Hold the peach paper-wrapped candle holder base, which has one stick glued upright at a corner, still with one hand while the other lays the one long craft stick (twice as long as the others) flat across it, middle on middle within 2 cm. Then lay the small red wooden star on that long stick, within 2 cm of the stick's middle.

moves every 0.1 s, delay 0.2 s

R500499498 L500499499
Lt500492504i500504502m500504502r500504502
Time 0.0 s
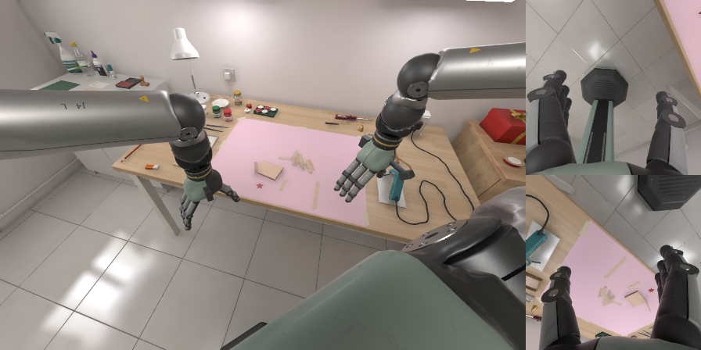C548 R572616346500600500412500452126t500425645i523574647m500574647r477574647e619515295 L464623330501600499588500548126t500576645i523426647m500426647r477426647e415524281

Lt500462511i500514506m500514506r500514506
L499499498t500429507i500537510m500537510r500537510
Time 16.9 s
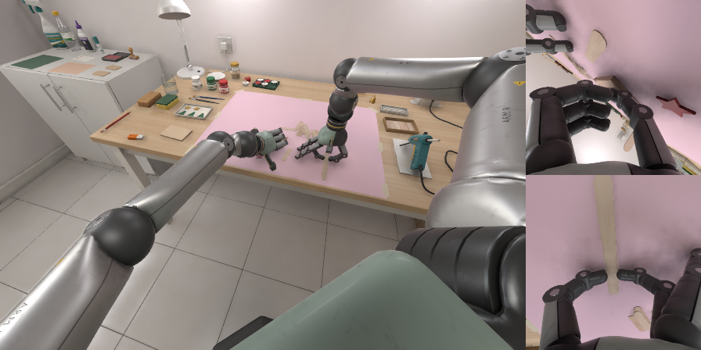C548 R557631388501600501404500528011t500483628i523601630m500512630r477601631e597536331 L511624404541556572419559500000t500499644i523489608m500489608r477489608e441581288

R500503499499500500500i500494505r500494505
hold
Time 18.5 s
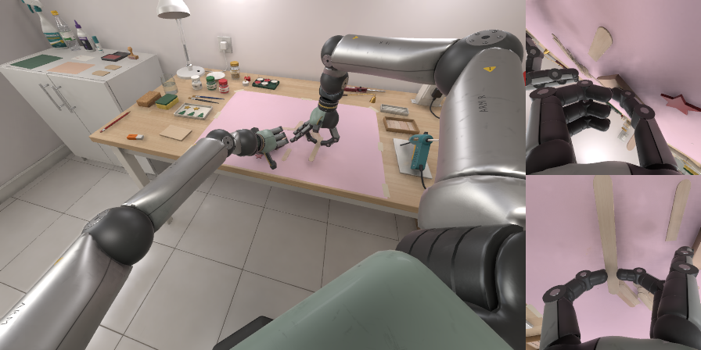C548 R549621401500600500411500545011t500483629i523592638m500512630r477596635e585532336 L511623403542556571419559500000t500503647i523489608m500489608r477489608e440580287

R474498537501517501500r500498501e432510515
R476498532501516501500e429515509 Lt500513504
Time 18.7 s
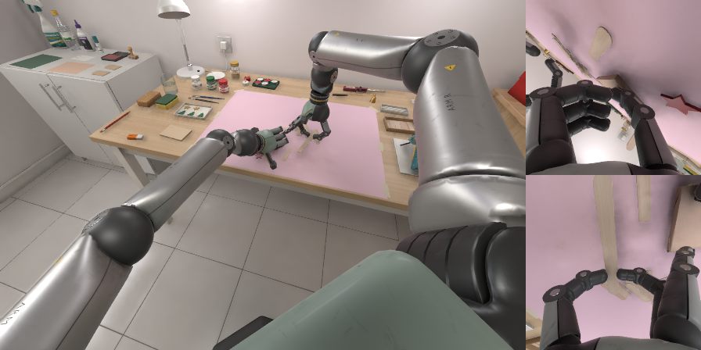C548 R543621410500600500418500558011t500483629i523593637m500512630r477595635e573533341 L511623403542556571419559500000t500503647i523489608m500489608r477489608e440580287

R474496525502513500500 Lt500513504
R476497514502508500500 Lt500512504
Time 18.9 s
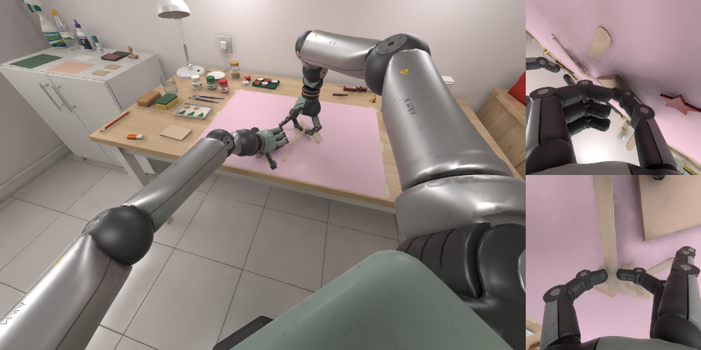C548 R538621418499600500426499567011t500483629i523593637m500512630r477594636e558535345 L511623403542556571419559500000t500503646i523489608m500489608r477489608e440580287

R488499504
Lt500512504
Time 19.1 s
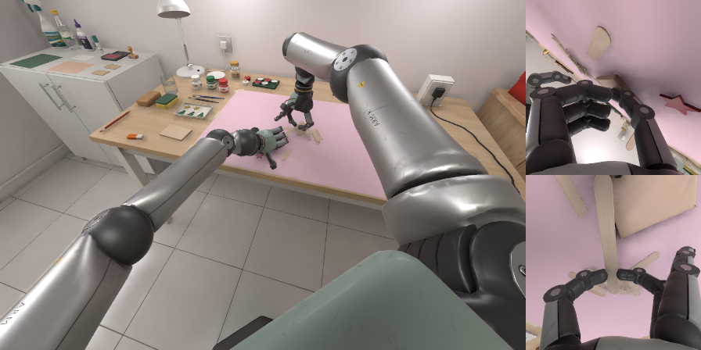C548 R532620423499600501432499573011t500483629i523593637m500512630r477594636e544539346 L511623403542556571419559500000t500502646i523489608m500489608r477489608e441580287

hold
R500500498501500500500 Lt500511504
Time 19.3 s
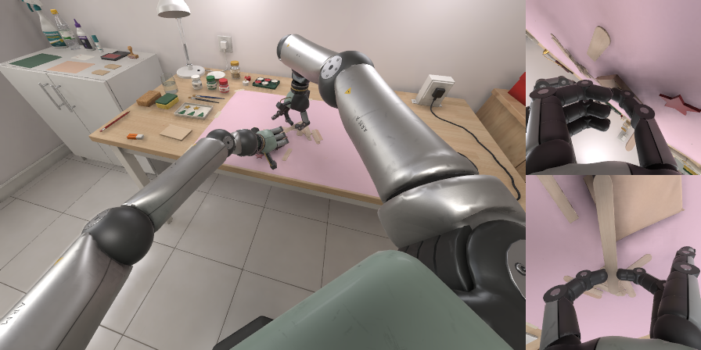C548 R530620423499600501433498575011t500483629i523593637m500512630r477594636e539542346 L511623403541556571419559500000t500502646i523489608m500489608r477489608e441580287

hold
Lt500510504
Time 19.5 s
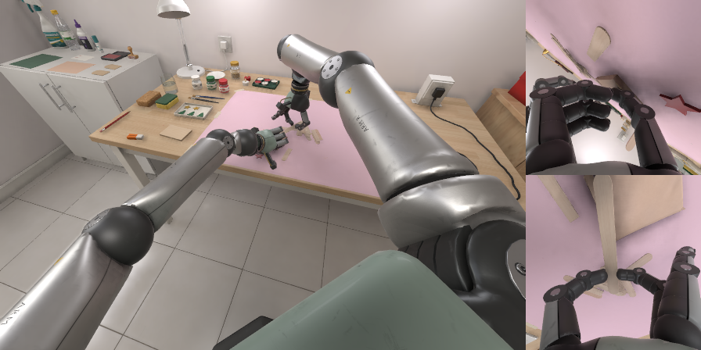C548 R530620423499600501433498574011t500483629i523593637m500512630r477594636e539542346 L511623403541557571419559500000t500502646i523489608m500489608r477489608e441580287

hold
hold
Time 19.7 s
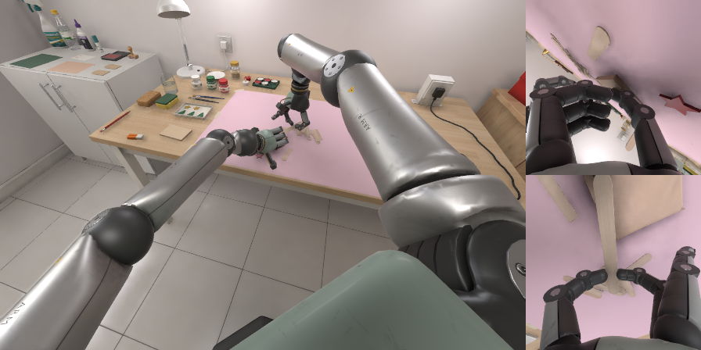C548 R530620424499600502433498574011t500483629i523593637m500512630r477594636e540541346 L511623403541557571419559500000t500502645i523489608m500489608r477489608e441580287

Lt500509504
R500500497
Lt500509504
Lt500509504
hold
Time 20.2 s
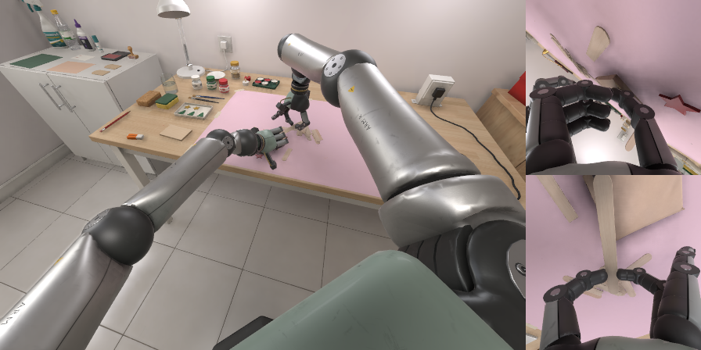C548 R530620423499600502433498574011t500483629i523593637m500512630r477594636e540541346 L511623403541557571419559500000t500501645i523489608m500489608r477489608e441580287

Lt500509504
R496499497500501500500 Lt500509504
R485499494 L497506499
R475499492500502500500 L497507498t500508504
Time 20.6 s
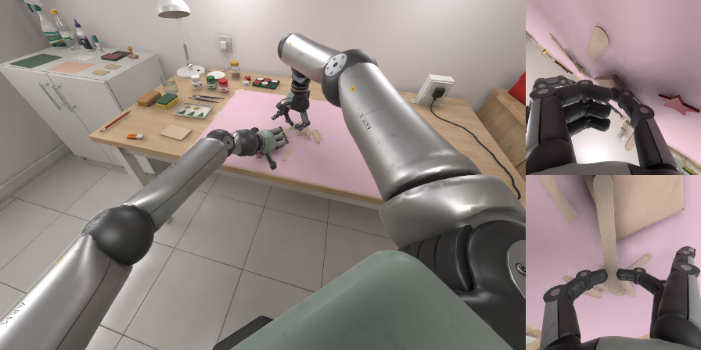C548 R530620423499600502433498574011t500483629i523593637m500512630r477594636e540541346 L511623403541557571419559500000t500501645i523489608m500489608r477489608e441580287

R471501492 L497508498t500509504
R472504492
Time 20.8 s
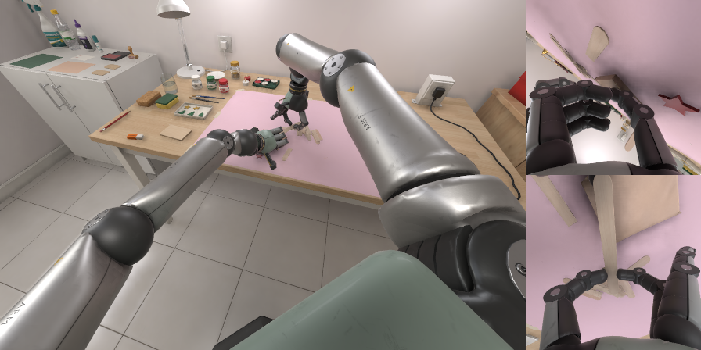C548 R527620423499600502434498575011t500483629i523593637m500512630r477594636e539541346 L511623403541557571419559500000t500500645i523489608m500489608r477489608e441580287

R475505493e488503499
R481505494
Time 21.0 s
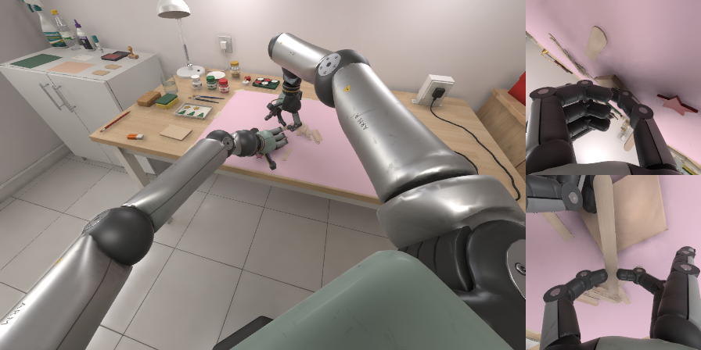C548 R521620422499600502435498576011t500483629i523593637m500512630r477594636e536541345 L510623403541556572419559500000t500499645i523489608m500489608r477489608e441580287

R490502496500500501500
Lt500511505
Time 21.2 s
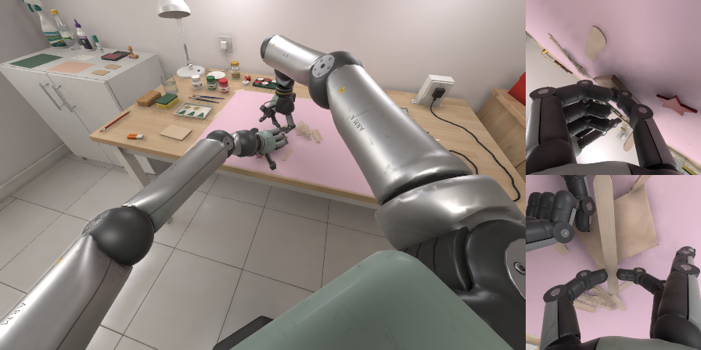C548 R514622420499600502435498576011t500483629i523593637m500512630r477594636e533542345 L511623403541556572419559500000t500499645i523489608m500489608r477489608e441580287

L499507498t500512505
hold
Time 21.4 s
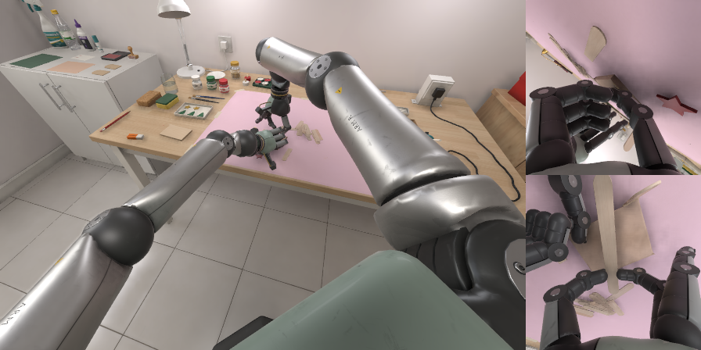C548 R513622420498600502435498576011t500483629i523593637m500512630r477594636e532542345 L511623403541556572419559500000t500498645i523489608m500489608r477489608e441580287

R500502497
R499507495t500502498m500498499 Lt500513505
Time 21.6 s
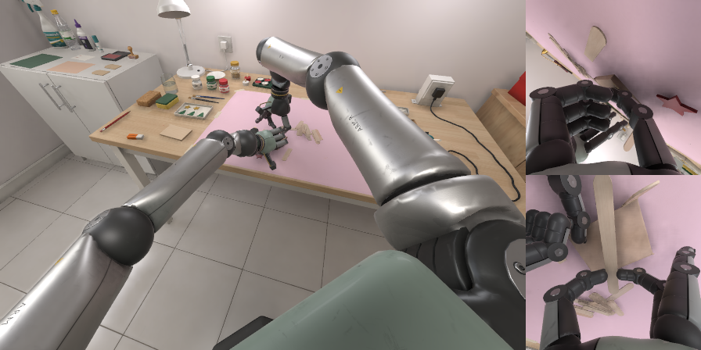C548 R513622420498600502435497576011t500483629i523593637m500512630r477594636e533542345 L510623403541557572419559500000t500499645i523489608m500489608r477489608e441580287

R500511495500499500500i500504497
R500510496
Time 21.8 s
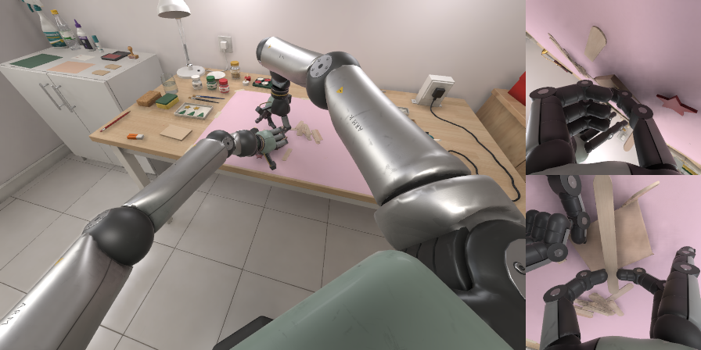C548 R513622420498600502435497576011t500483629i523593637m500512630r477594636e533542345 L511623403541556572419559500000t500499645i523489608m500489608r477489608e441580287

R500508497t500501499i500504496m500498499
R500507498r500501500 Lt500514505
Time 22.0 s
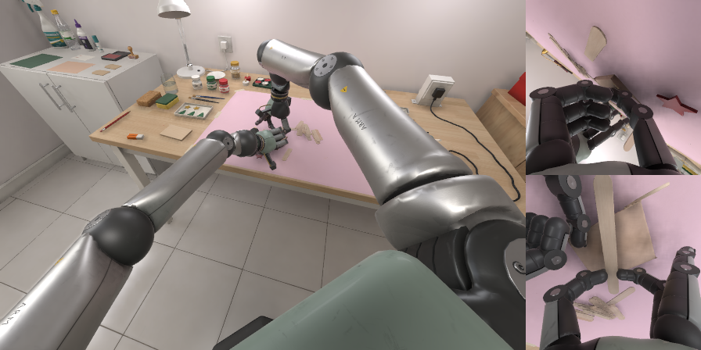C548 R513625419498600502435497576011t500483629i523593637m500512631r477594636e535542345 L511623403541556572419559500000t500499645i523489608m500489608r477489608e441580287

R500506498
hold
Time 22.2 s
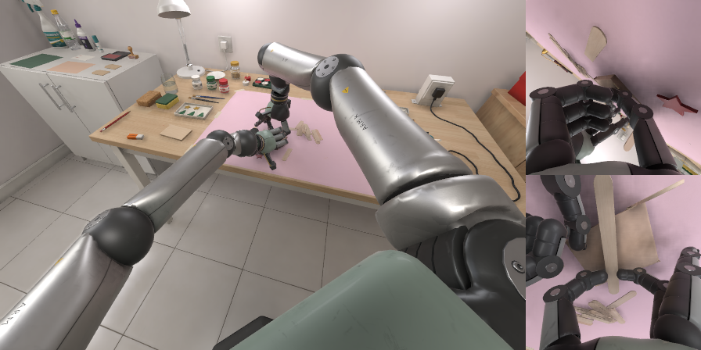C548 R513627419498600502434497576011t500483629i523596635m500512631r477594636e535543345 L511623403541556572419559500000t500499645i523489608m500489608r477489608e441580287

Rr500501499
Ri500505496r500502498
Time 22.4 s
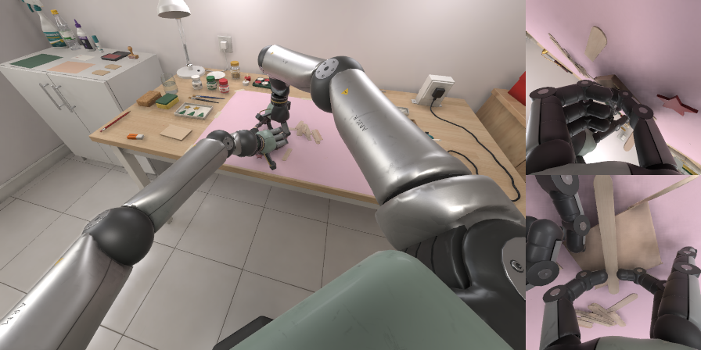C548 R513628419498600502434497576011t500483629i523594637m500512631r477595636e535544346 L511623403541556572419559500000t500499645i523489608m500489608r477489608e441580287

hold
Rr500499500
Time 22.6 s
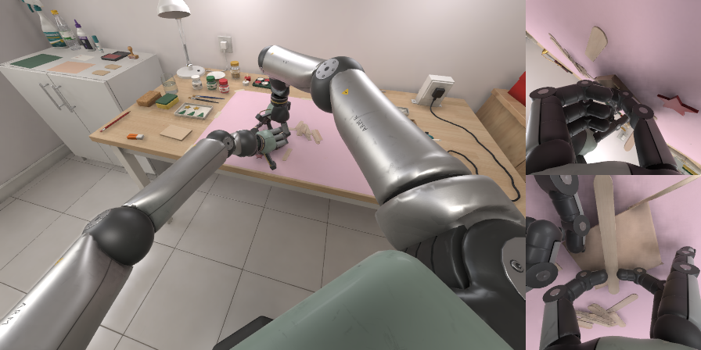C548 R513628419498600502435497576011t500483628i523593637m500512631r477595636e535544346 L511623403541556572419559500000t500499645i523489608m500489608r477489608e441580287

Lt500514505
hold
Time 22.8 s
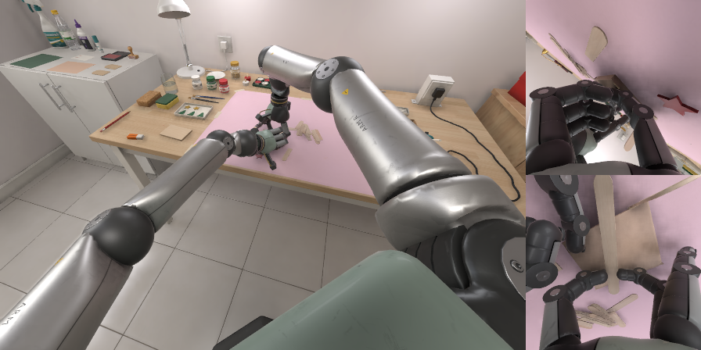C548 R513628419498600502434497576011t500483628i523595636m500512631r477596634e535544346 L511623403541556572419559500000t500499645i523489608m500489608r477489608e441580287

hold
R499502499
R499503499i500502499
Ri500501500m500499500
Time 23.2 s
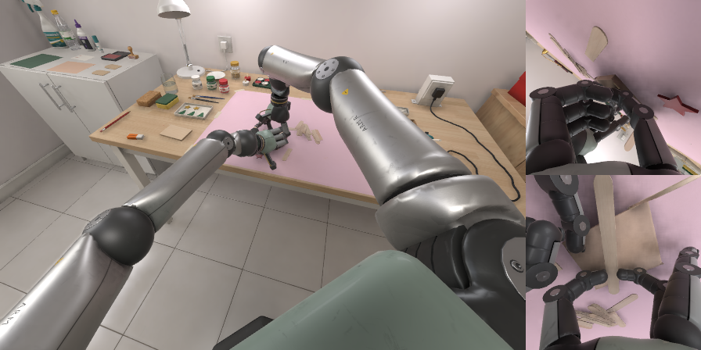C548 R513628419498600502434497576011t500483628i523595635m500512631r477594635e535544346 L511623403541556572419559500000t500500645i523489608m500489608r477489608e441580287

R500503498t500500501m500501500
Rt500499500
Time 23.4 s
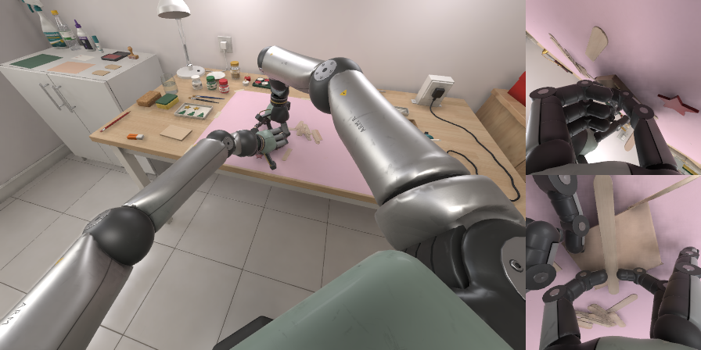C548 R512628419498600502435497576011t500483628i523596635m500512630r477594635e535544346 L511623403541556572419559500000t500500645i523489608m500489608r477489608e441580287

Rm500502500
Rt500498501
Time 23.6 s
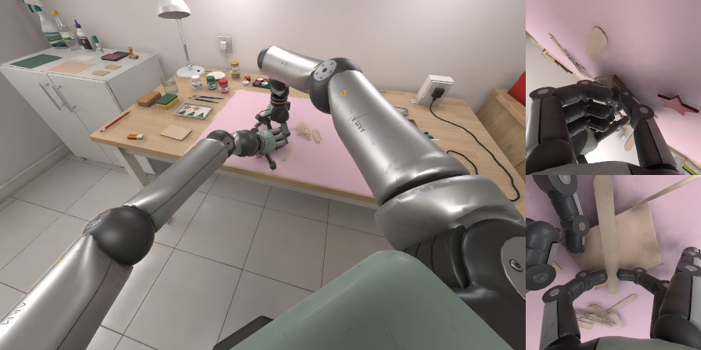C548 R512629419498600502434497575011t500483628i523596635m500512630r477594635e535544346 L511623403541556572419559500000t500500645i523489608m500489608r477489608e441580287

Rt500495501m500505501
Rt500492502i500503498m500510501r500503498
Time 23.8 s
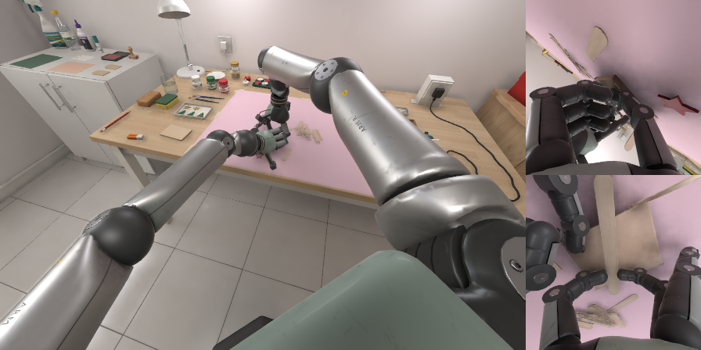C548 R512629419498600502434497575012t500483627i523595636m500513630r477594635e535544346 L511623403541556572419559500000t500500645i523489608m500489608r477489608e441580287

Rt500491502i500505496m500511501r500505496
Rt500491502i500505496m500510501r500506496
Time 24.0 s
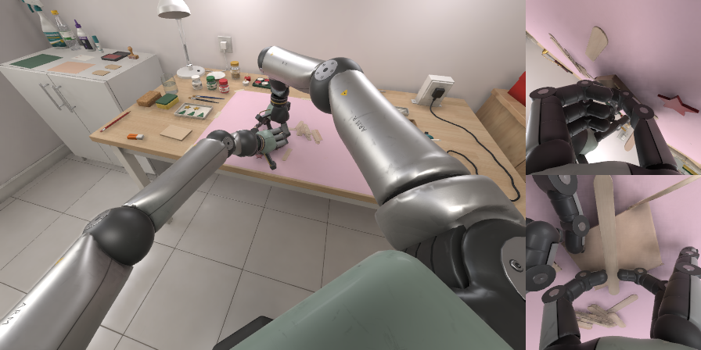C548 R512629419498600502434497575013t500483627i523595636m500513630r477594635e535544346 L511623403541556572419559500000t500500645i523489608m500489608r477489608e441580287

Rt500492503i500505496r500505496
Rt500493503r500504497
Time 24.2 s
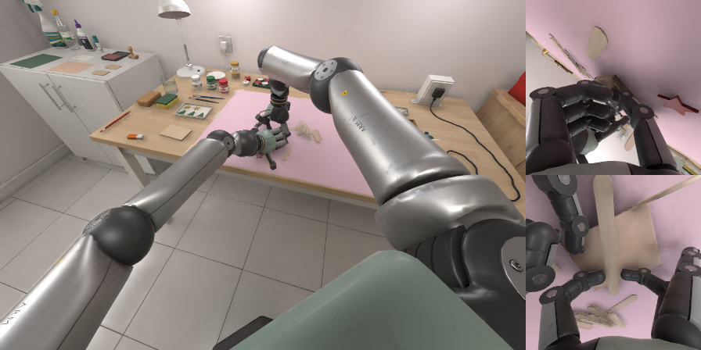C548 R512629419498600502434497575022t500479627i523597634m500519630r477596634e535544346 L511623403541556572419559500000t500500645i523489608m500489608r477489608e441580287

R501501499t500498503i500503497
R501495499t500502501i500502498m500499500
